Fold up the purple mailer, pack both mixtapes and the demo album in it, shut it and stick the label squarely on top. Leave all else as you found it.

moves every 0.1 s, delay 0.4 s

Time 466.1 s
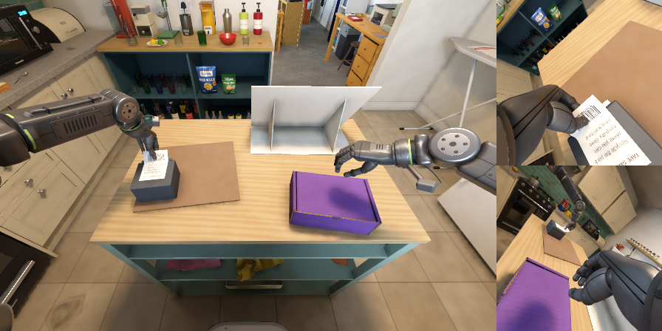C547 R563595335470594516417466544012t512527605i518552605m504552605r489552602l476554592e628559253 L422613366505593463513462408000t515464604i518453606m503454605r490445602l477443592e398548291 E500547

L500494498502500500500
L501487493504500500500
L502478486507500501500t497501501i500503500m500504499
L503471478510500501500t496504503i499508499m500506498
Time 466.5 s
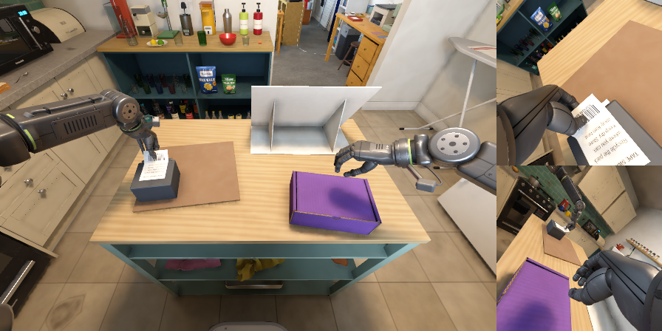C547 R563595335470594516417466544012t512527605i518552605m504552605r489552602l476554592e628559254 L422614366505592462513462408000t514461602i518453605m503454604r490445602l477443592e398548292 E500547

L503467472511500501500t497501502m500508497
L503466470512500501500i499508498m500510496
L503467470512500502500t498495499i499509497m501509496
L504468470512500502500t499492498i500509497m501508496
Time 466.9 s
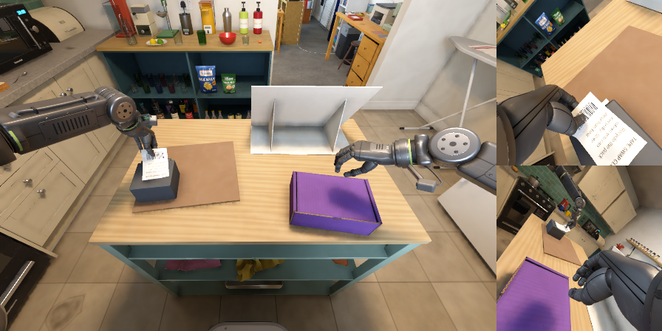C547 R563596334470594516417466544012t512527605i518552605m504552605r489552602l476554592e628559252 L423609363505594467513467407000t514460601i518451606m503454605r490445602l477443592e395546288 E500547

L504468470513500502500
L504467470514500501500
L503466472514500501500
L503469476513500501500
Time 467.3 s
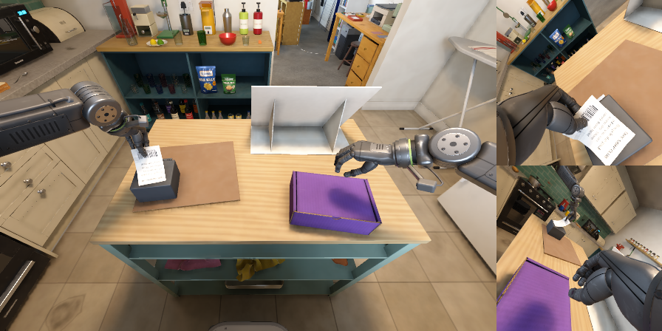C547 R563595335470594516417466544012t512527605i518552605m504552605r489552602l476554592e629559253 L424598354502598481514481403000t512465604i517455606m503458604r490445602l477443592e386542277 E500547

L502474483510500501500
L501483489506500501500
L500490495
L500496498501500500500e500495498
